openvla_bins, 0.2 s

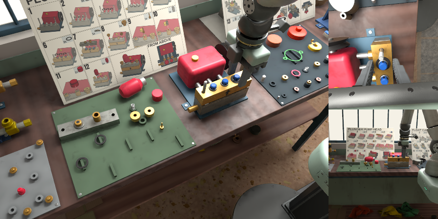R 199 -90 731, -1 60 80, 45 72 -53, 39. Camera 621, 1 -60 -80

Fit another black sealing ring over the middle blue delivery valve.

128 125 124 128 128 128 105
